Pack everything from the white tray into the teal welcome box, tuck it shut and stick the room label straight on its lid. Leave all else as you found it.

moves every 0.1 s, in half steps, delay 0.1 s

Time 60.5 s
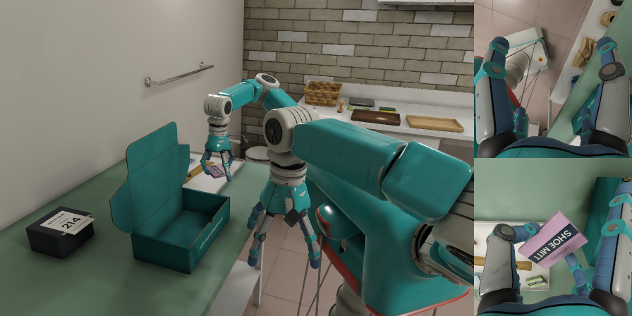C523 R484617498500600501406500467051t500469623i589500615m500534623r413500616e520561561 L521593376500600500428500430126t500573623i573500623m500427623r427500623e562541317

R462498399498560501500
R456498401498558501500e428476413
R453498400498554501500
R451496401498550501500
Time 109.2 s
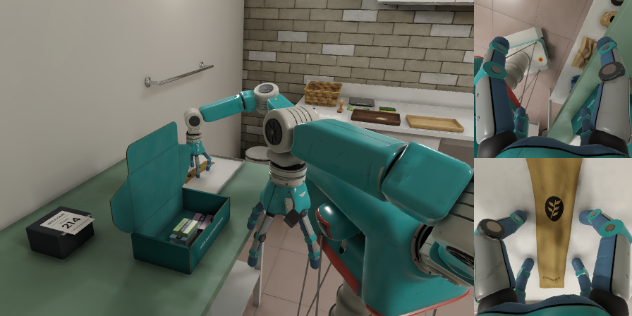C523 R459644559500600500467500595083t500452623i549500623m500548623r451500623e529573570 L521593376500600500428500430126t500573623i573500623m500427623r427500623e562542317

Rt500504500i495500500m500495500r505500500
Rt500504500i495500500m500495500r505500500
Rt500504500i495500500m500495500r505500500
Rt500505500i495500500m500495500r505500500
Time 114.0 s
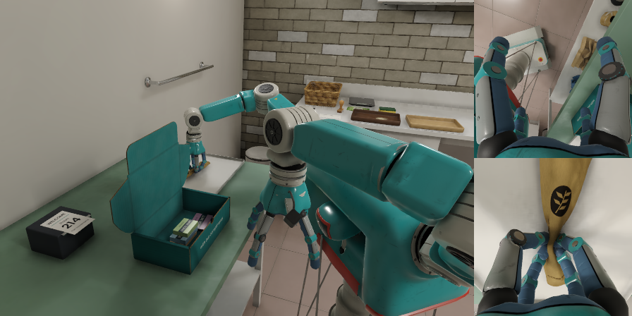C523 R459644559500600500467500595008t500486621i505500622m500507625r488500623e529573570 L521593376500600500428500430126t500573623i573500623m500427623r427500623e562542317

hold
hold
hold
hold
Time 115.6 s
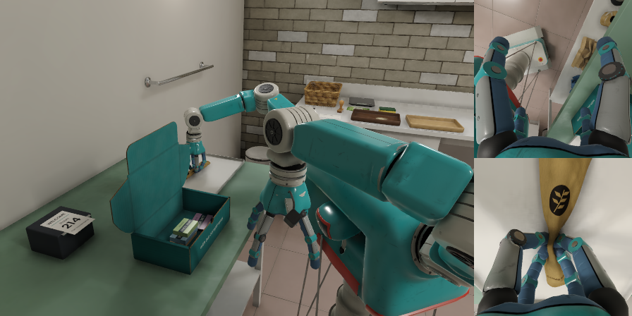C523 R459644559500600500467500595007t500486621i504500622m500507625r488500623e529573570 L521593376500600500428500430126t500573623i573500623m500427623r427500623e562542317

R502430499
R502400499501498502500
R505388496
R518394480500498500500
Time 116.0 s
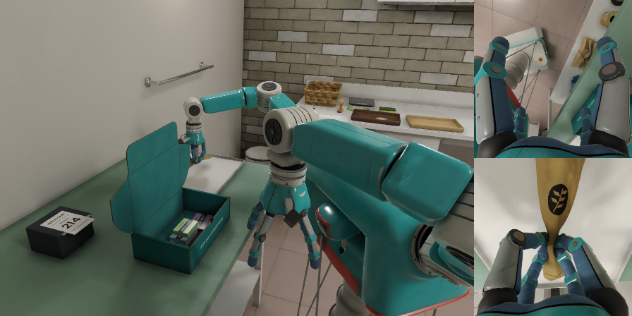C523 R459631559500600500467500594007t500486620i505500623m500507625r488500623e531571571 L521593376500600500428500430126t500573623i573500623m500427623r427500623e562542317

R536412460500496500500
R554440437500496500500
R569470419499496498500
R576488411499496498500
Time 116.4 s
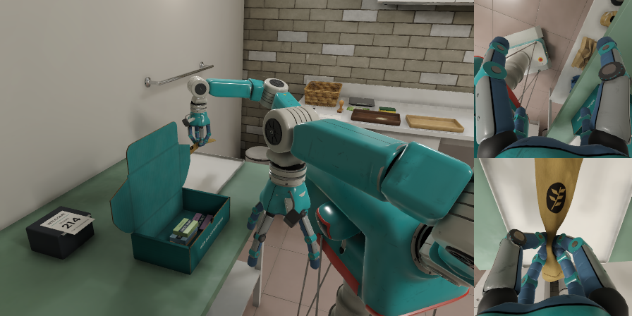C523 R469612548499600501464499593007t500487620i505500623m500507625r488500623e538568572 L521593376500600500428500430126t500573623i573500623m500427623r427500623e562542317

R577496408498494501500
R569498403498494501500
R558498397
R536500386499496498500
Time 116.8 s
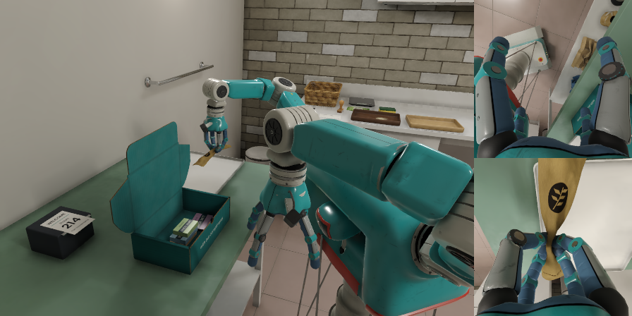C523 R483611531499600501461499592007t500486620i504500622m500506624r487500624e541568573 L521593377500600500428500430126t500573623i573500623m500427623r427500623e562542317

R516500384499496498500
R492498383497496499500e405484452
R472496386e399482437
R458496390e398486424
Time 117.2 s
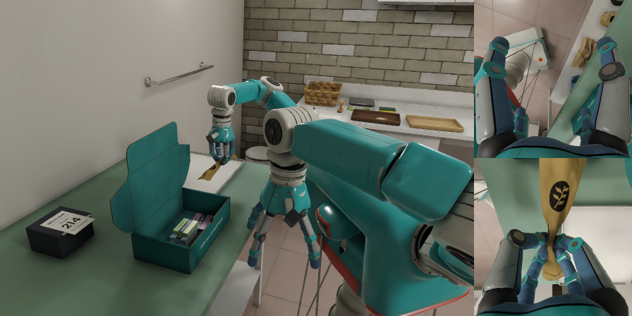C523 R487612505500600500458500591007t500486620i504500622m500507624r487500624e526566566 L521593377500600500428500430126t500573623i573500623m500427623r427500623e562541317

R450500391e404490416
R448498392
R448496394i487500492
R450498393
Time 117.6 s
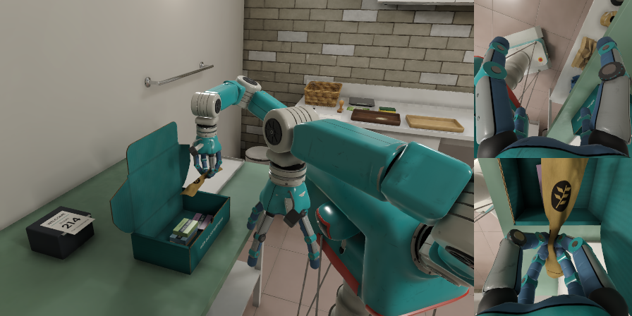C523 R476611478500600500458500591007t500486620i505500623m500507625r487500624e501563542 L521593376500600500428500430126t500573623i573500623m500427623r427500623e562542317

R452498396t500504499
R462498416
R473496440
R486496471t500504498m500481489
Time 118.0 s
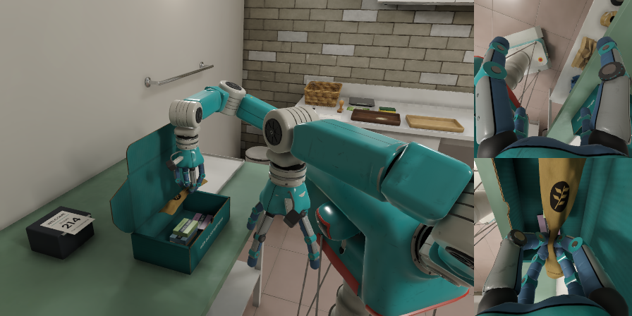C523 R466612457501600500458500591007t500487621i505500623m500507625r487500624e491564524 L521593376500600500428500430126t500573623i573500623m500427623r427500623e562542317

Ri487500492m500480490r516500492
R503498501
hold
hold
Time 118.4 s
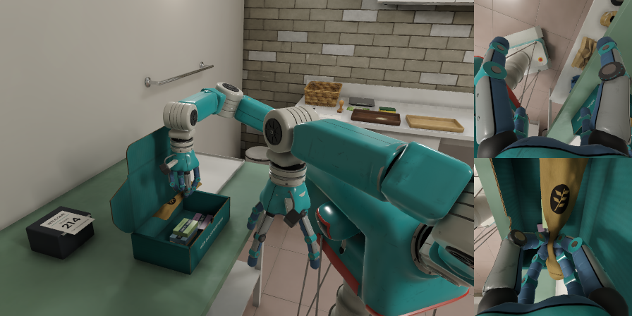C523 R465612455500600500458500591007t500486621i504500623m500507626r487500624e491564523 L521593376500600500428500430126t500573623i573500623m500427623r427500623e562542317

hold
hold
Rt500505498
hold
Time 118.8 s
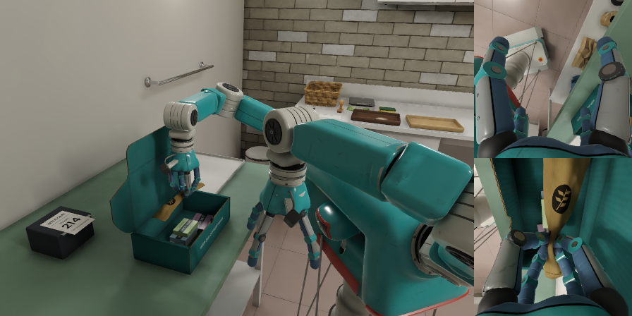C523 R465612455500600500458500591007t500486621i504500622m500506626r487500624e491564523 L521593376500600500428500430126t500573623i573500623m500427623r427500623e562542317

hold
Ri487500492m500480489
hold
hold
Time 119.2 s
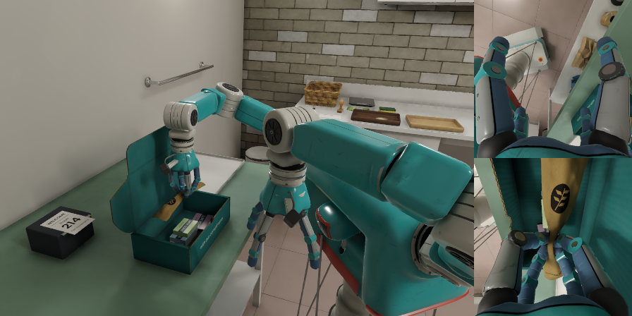C523 R465612455500600500458500591007t500486621i505500623m500507626r487500624e491564523 L521593376500600500428500430126t500573623i573500623m500427623r427500623e562542317

hold
hold
Rt500506497m500479489r516500492
hold
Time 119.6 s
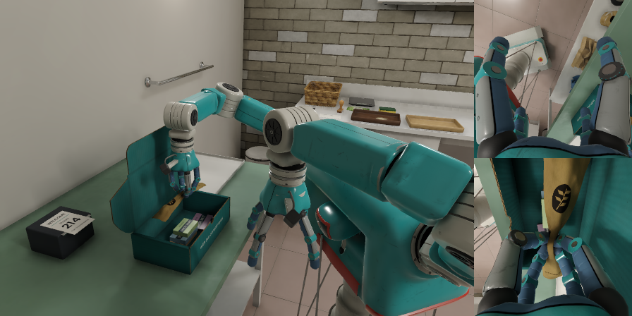C523 R465612455500600500458500591008t500486622i505500623m500507627r488500624e491564523 L521593376500600500428500430126t500573623i573500623m500427623r427500623e562542317

hold
Ri486500492r516500491
hold
hold
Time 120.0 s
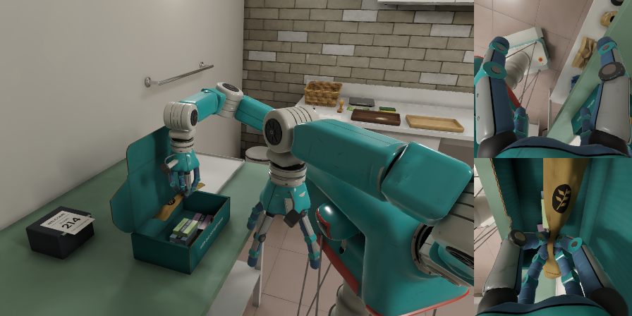C523 R465612455500600500458500591007t500486621i505500623m500506627r488500624e491564523 L521593376500600500428500430126t500573623i573500623m500427623r427500623e562542317

hold
hold
hold
hold
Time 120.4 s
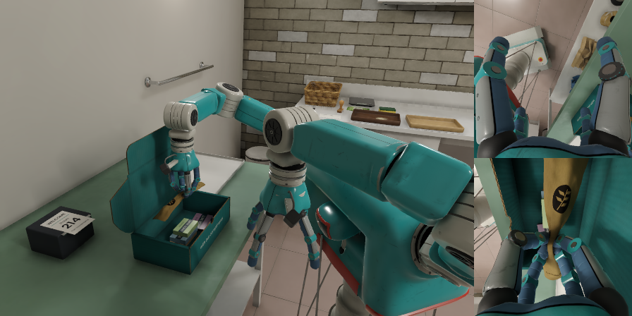C523 R465612455500600500458500591007t500486621i504500623m500506627r488500624e491564523 L521593376500600500428500430126t500573623i573500623m500427623r427500623e562542317

Rm500479489
hold
hold
Ri486500491
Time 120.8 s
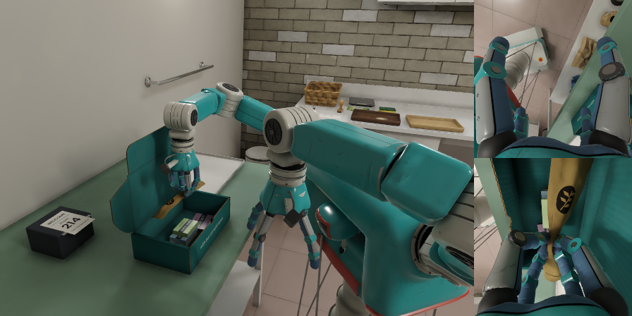C523 R465612455500600500458500591007t500486621i505500623m500506627r488500624e491564523 L521593376500600500428500430126t500573623i573500623m500427623r427500623e562542317

Rm500478488
hold
hold
hold
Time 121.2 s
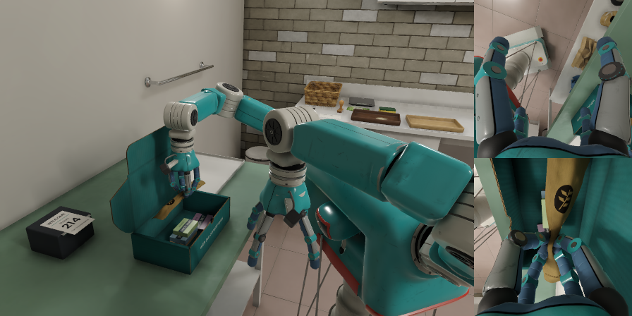C523 R465612455500600500458500591007t500487621i505500623m500506628r488500624e491564523 L521593376500600500428500430126t500573623i573500623m500427623r427500623e562542317

hold
hold
hold
hold
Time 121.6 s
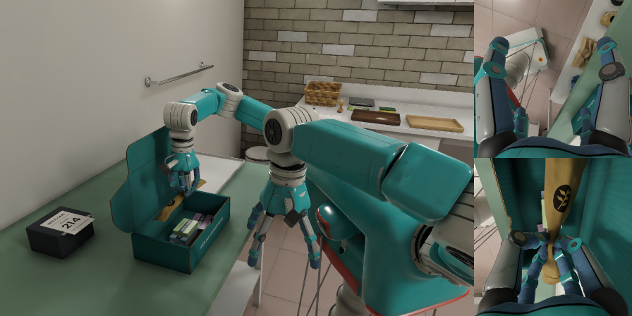C523 R465612455500600500458500591007t500486621i505500623m500506628r488500624e491564523 L521593376500600500428500430126t500573623i573500623m500427623r427500623e562542317

hold
hold
hold
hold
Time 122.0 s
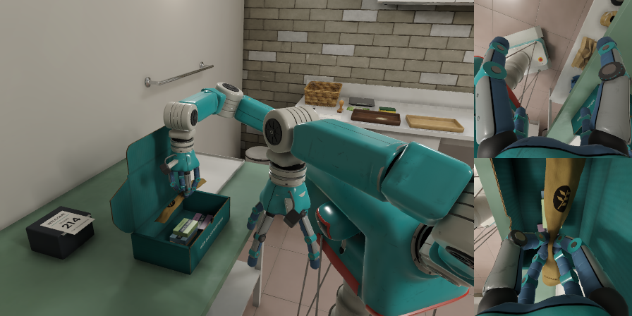C523 R465612455500600500458500591007t500486621i504500623m500506628r488500624e491564523 L521593376500600500428500430126t500573623i573500623m500427623r427500623e562542317

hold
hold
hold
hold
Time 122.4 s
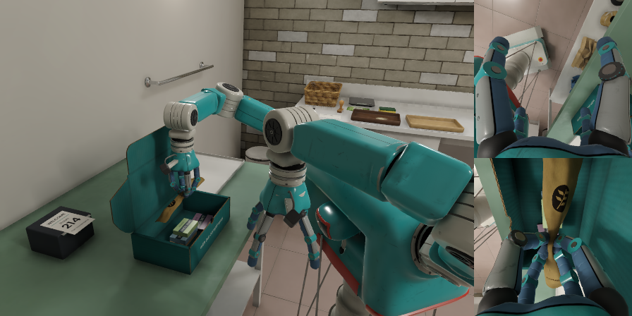C523 R465612455500600500458500591007t500486621i505500623m500506628r488500624e491564523 L521593376500600500428500430126t500573623i573500623m500427623r427500623e562542317

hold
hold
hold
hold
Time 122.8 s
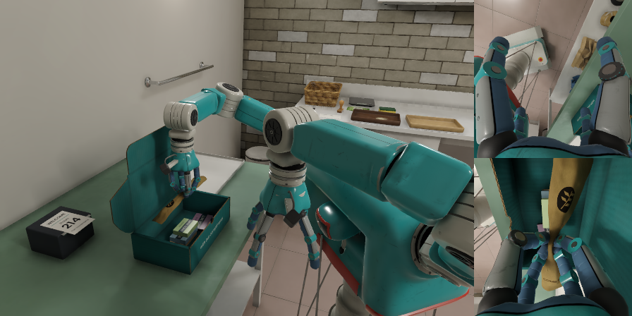C523 R465612455500600500458500591007t500486621i505500623m500506628r488500624e491564523 L521593376500600500428500430126t500573623i573500623m500427623r427500623e562542317

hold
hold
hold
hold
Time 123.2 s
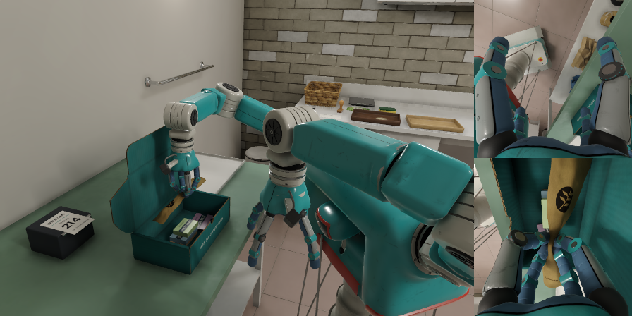C523 R465612455500600500458500591007t500486621i505500623m500506628r488500624e491564523 L521593376500600500428500430126t500573623i573500623m500427623r427500623e562542317

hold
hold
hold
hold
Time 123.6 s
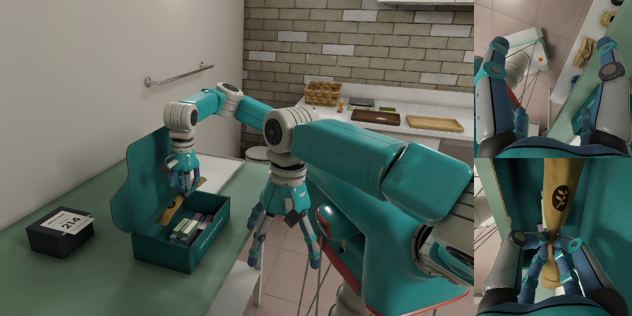C523 R465612455500600500458500591007t500486621i505500623m500506628r488500623e491564523 L521593376500600500428500430126t500573623i573500623m500427623r427500623e562542317

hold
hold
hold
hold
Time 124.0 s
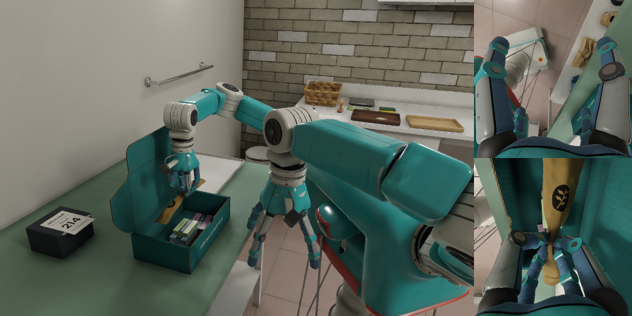C523 R465612455500600500458500591006t500486621i505500623m500506627r488500624e491564523 L521593376500600500428500430126t500573623i573500623m500427623r427500623e562542317

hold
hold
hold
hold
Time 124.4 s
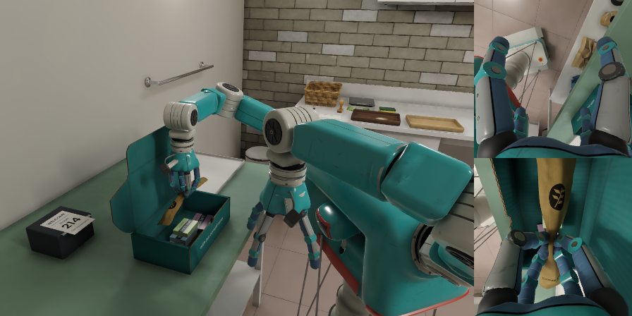C523 R465612455500600500458500591007t500486621i506500624m500506628r488500623e491564523 L521593376500600500428500430126t500573623i573500623m500427623r427500623e562542317

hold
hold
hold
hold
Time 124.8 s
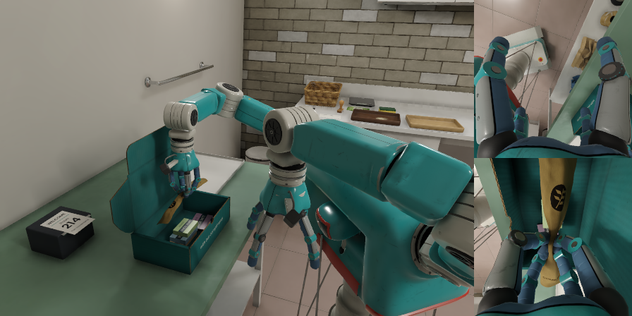C523 R465612455500600500458500591007t500486621i505500623m500506628r488500623e491564523 L521593376500600500428500430126t500573623i573500623m500427623r427500623e562542317

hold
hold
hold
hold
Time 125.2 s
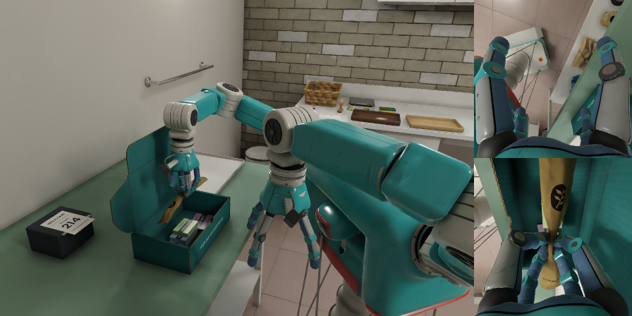C523 R465612455500600500458500591006t500487621i505500623m500506628r488500623e491564523 L521593376500600500428500430126t500573623i573500623m500427623r427500623e562542317

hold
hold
Rr515500493
hold
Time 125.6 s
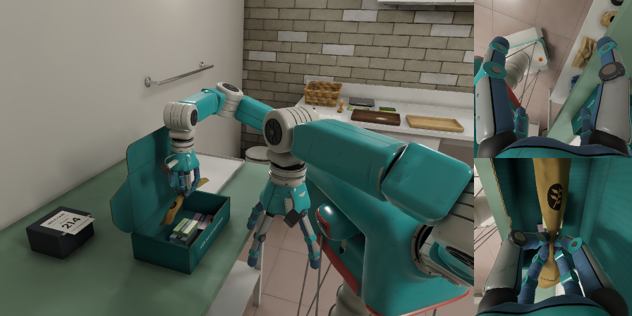C523 R465612455500600500458500591007t500487621i505500623m500507628r489500623e491564523 L521593376500600500428500430126t500573623i573500623m500427623r427500623e562542317

hold
hold
hold
hold
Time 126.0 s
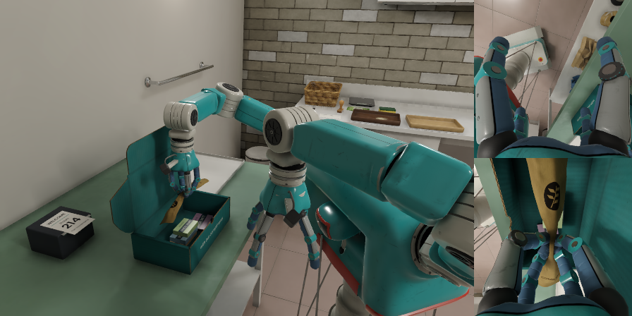C523 R465612455500600500458500591007t500487621i506500624m500507628r488500624e491564523 L521593376500600500428500430126t500573623i573500623m500427623r427500623e562542317

hold
hold
hold
hold
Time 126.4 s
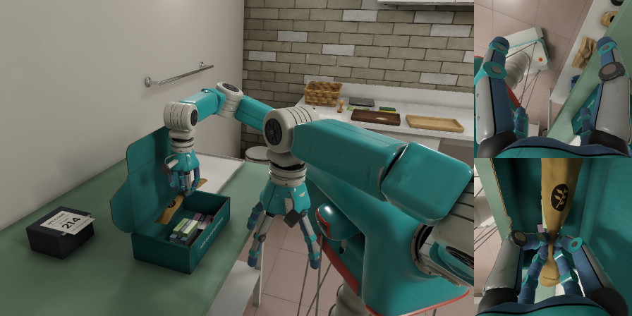C523 R465612455500600500458500591006t500487621i506500624m500506628r488500624e491564523 L521593376500600500428500430126t500573623i573500623m500427623r427500623e562542317

hold
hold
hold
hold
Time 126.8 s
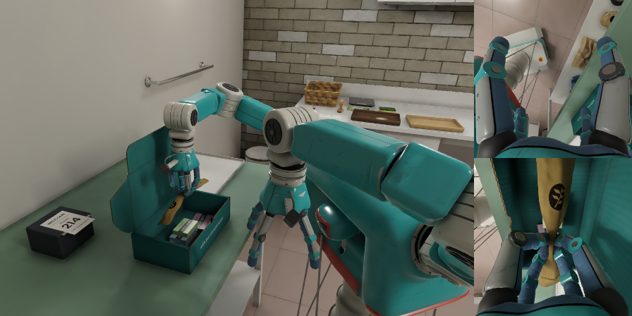C523 R465612455500600500458500591005t500488620i506500624m500506628r488500624e491564523 L521593376500600500428500430126t500573623i573500623m500427623r427500623e562542317

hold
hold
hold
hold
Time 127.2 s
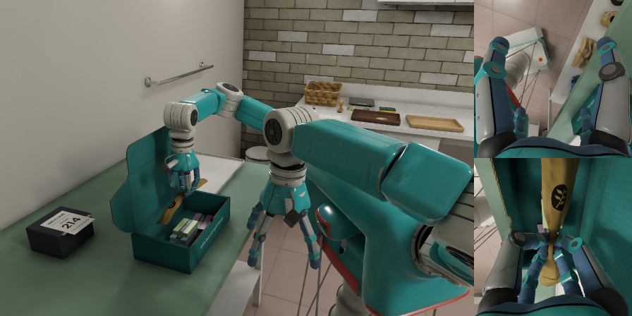C523 R465612455500600500458500591005t500488620i506500624m500506627r487500624e491564523 L521593376500600500428500430126t500573623i573500623m500427623r427500623e562542317

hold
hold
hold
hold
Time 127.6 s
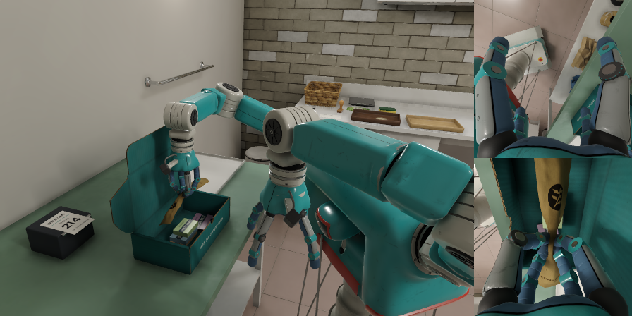C523 R465612455500600500458500591005t500487621i506500624m500505627r487500624e491564523 L521593376500600500428500430126t500573623i573500623m500427623r427500623e562542317

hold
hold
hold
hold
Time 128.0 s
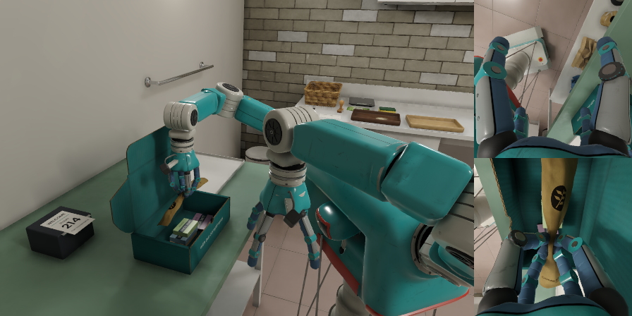C523 R465612455500600500458500591005t500487621i506500624m500505627r487500624e491564523 L521593376500600500428500430126t500573623i573500623m500427623r427500623e562542317

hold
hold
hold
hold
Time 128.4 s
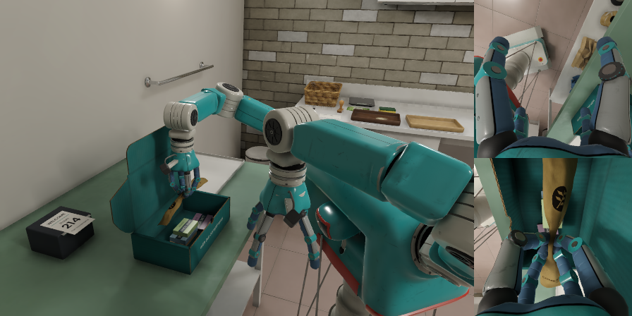C523 R465612455500600500458500591005t500487621i506500623m500505627r487500624e491564523 L521593376500600500428500430126t500573623i573500623m500427623r427500623e562542317

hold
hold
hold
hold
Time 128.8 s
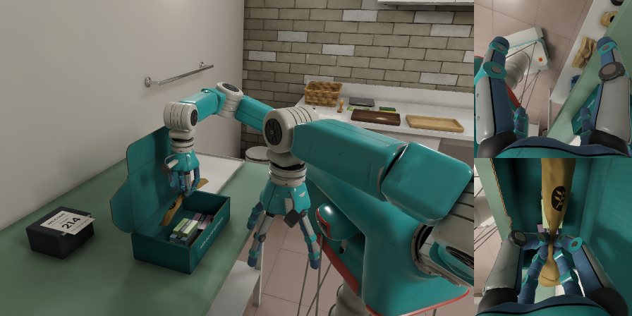C523 R465612455500600500458500591006t500487621i506500623m500506628r488500624e491564523 L521593376500600500428500430126t500573623i573500623m500427623r427500623e562542317

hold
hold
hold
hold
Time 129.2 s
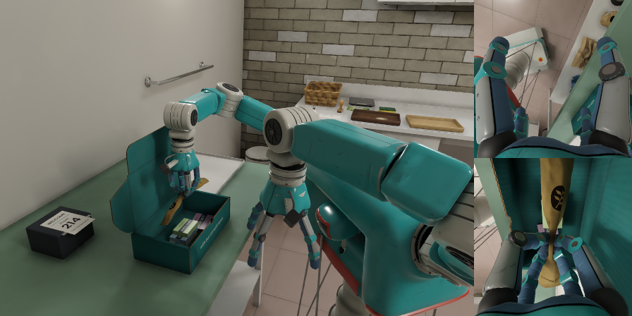C523 R465612455500600500458500591006t500487621i506500624m500506628r488500624e491564523 L521593376500600500428500430126t500573623i573500623m500427623r427500623e562542317

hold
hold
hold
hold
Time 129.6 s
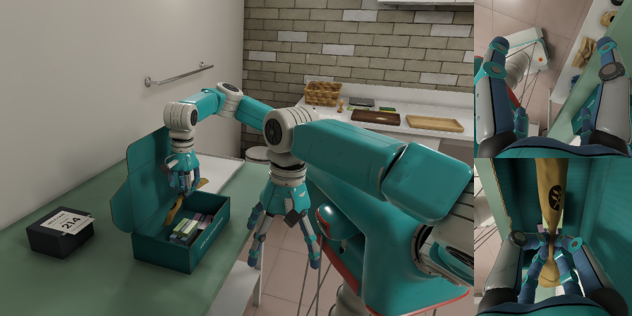C523 R465612455500600500458500591006t500487621i506500624m500506628r488500623e491564523 L521593376500600500428500430126t500573623i573500623m500427623r427500623e562542317

R516522496506500515500
R527548493511500528500
R527564493513500533500e496502491
R517572495513500533500e493504481
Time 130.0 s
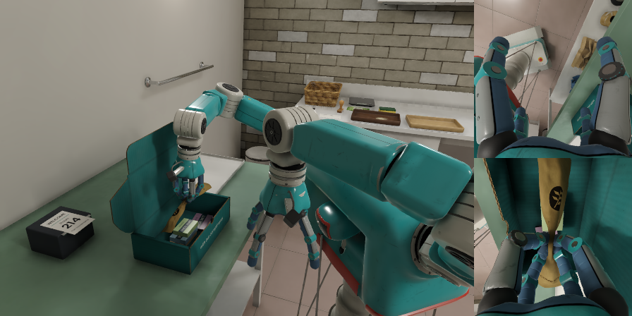C523 R468619454486599505459489590006t500487621i506500623m500506628r488500624e491564522 L521593376500600500428500430126t500573623i573500623m500427623r427500623e562542317

R508566499509500527500
R503552501506500519500
R501528502504500511500
hold
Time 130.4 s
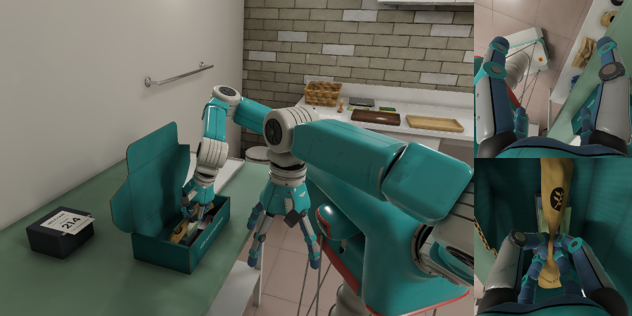C523 R469632454468594512462476589006t500487621i506500623m500506628r488500624e489567519 L521593376500600500428500430126t500573623i573500623m500427623r427500623e562541317

hold
hold
hold
hold
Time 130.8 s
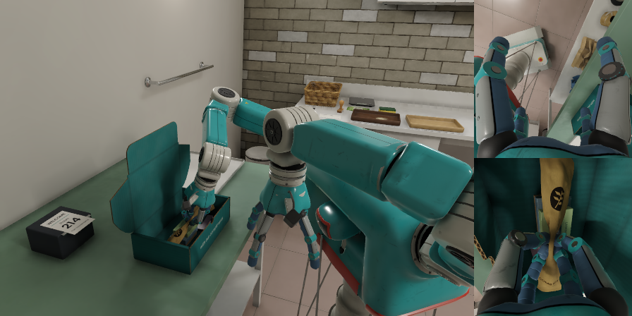C523 R469633454468594512462475589007t500487621i506500624m500507628r488500623e489567518 L521593376500600500428500430126t500573623i573500623m500427623r427500623e562541317

hold
hold
hold
hold
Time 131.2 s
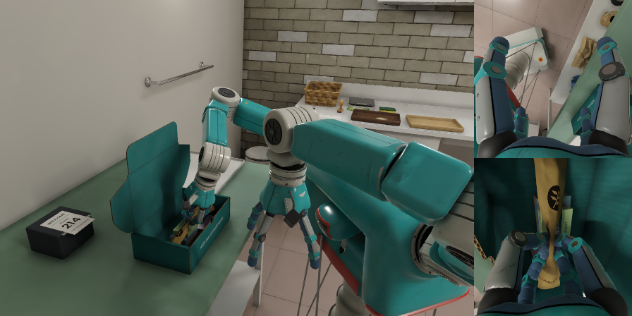C523 R469633454468594512462475589006t500487621i506500624m500507628r488500623e489567518 L521593376500600500428500430126t500573623i573500623m500427623r427500623e562541317

hold
hold
hold
hold
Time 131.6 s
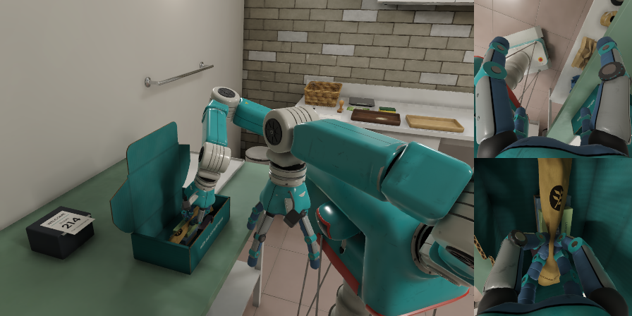C523 R469633454468594512462475589007t500487621i506500624m500507628r488500623e489567518 L521593376500600500428500430126t500573623i573500623m500427623r427500623e562541317

R502498499
hold
hold
hold
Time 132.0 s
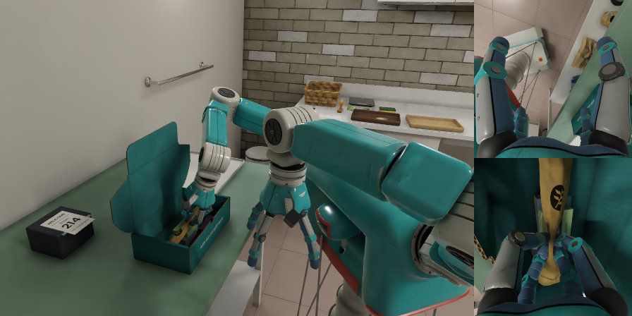C523 R469633454468594512462475589007t500487621i506500624m500507628r488500624e489567518 L521593376500600500428500430126t500573623i573500623m500427623r427500623e562541317

hold
hold
hold
hold
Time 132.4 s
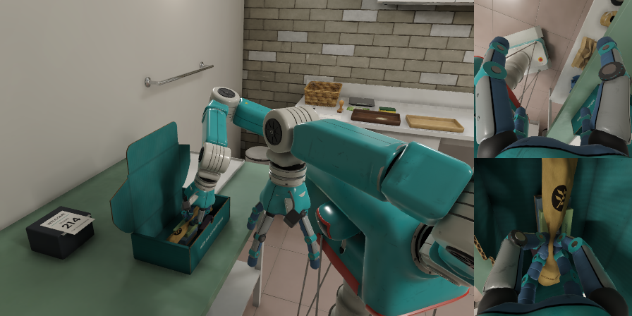C523 R469633454468594512462475589006t500487621i505500623m500507628r488500624e489567518 L521593376500600500428500430126t500573623i573500623m500427623r427500623e562541317

hold
hold
hold
hold
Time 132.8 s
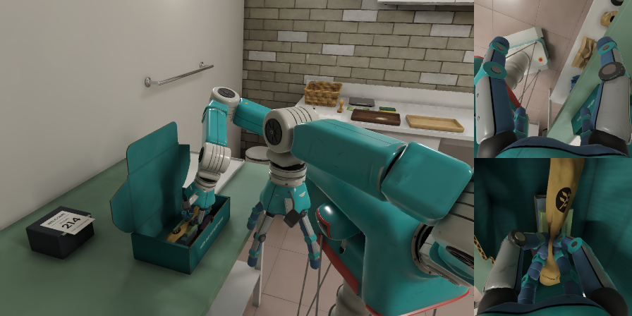C523 R469633454468594512462475589006t500487621i505500623m500506628r488500624e489567518 L521593376500600500428500430126t500573623i573500623m500427623r427500623e562541317

hold
hold
hold
hold
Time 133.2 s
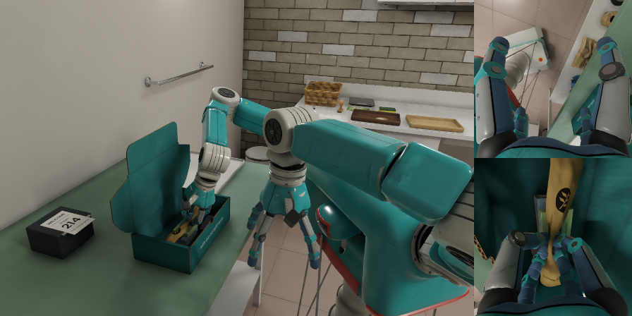C523 R469633454468594512462475589006t500487621i505500623m500506627r487500624e489567518 L521593376500600500428500430126t500573623i573500623m500427623r427500623e562541317

hold
hold
Rt500504498i487500492m500480489r515500491 Lt500494500i494500500m500506500r506500500
R501494502t500497500i499500497m500494495r505500496 Lt500488500i488500500m500512500r512500500
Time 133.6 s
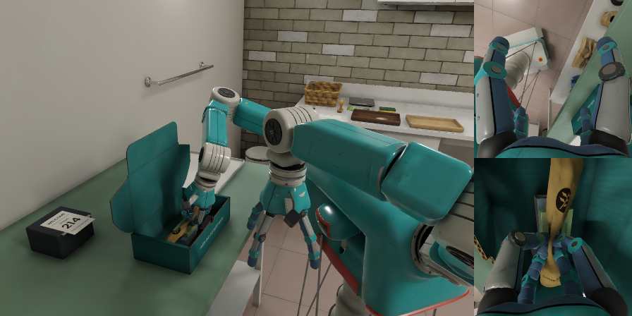C523 R469633454468594512462475589006t500487621i505500623m500506628r488500624e489567518 L521593376500600500428500430126t500573623i573500623m500427623r427500623e562541317

Rt500486502i517500500m500515498r489500499 Lt500488500i488500500m500512500r512500500
Rt500481502i527500500m500526496r480500500 Lt500491500i489500500m500511500r511500500
R502498499t500482501i528500500m500529496r477500500 Lt500494500i489500500m500511500r511500500
Rm500526495r481500500 Lt500495500i489500500m500511500r511500500
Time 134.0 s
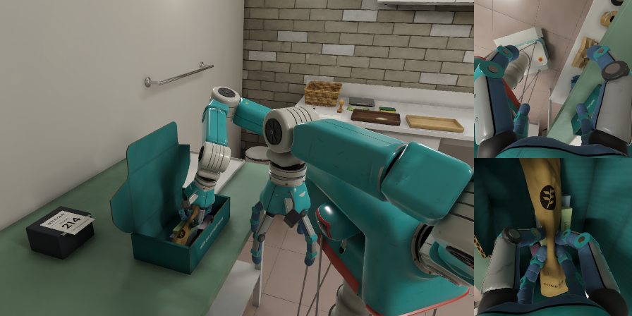C523 R469632454468594512462475589034t500472623i521500623m500520625r476500623e489566518 L521593376500600500428500430104t500559624i558500623m500442624r442500623e562541317

Rt500497500i508500500m500512498r491500499 Lt500495500i489500500m500511500r511500500
Rm500503500r499500500 Lt500494500i489500500m500511500r511500500
Rm500498501 Lt500493500i489500500m500511500r511500500
R502496499t500501500m500497501 Lt500492500i488500500m500512500r512500500
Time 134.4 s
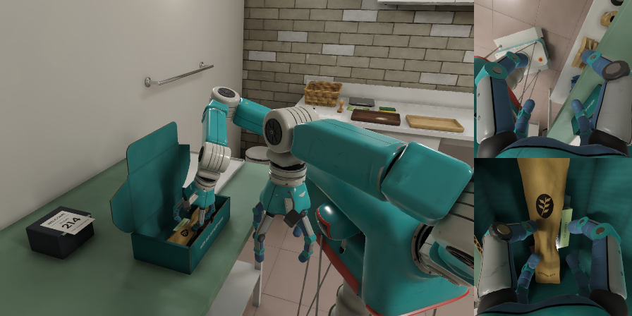C523 R469632454468594512462475589057t500466623i534500623m500536622r464500623e489566518 L521593376500600500428500430087t500553624i547500624m500453624r453500623e562541317

R504488499i499500500r502500500 Lt500491500i488500500m500512500r512500500
R508478499 Lt500491500i488500500m500512500r512500500
R510474498 Lt500489500i487500500m500513500r513500500
R510476498 Lt500488500i487500500m500513500r513500500
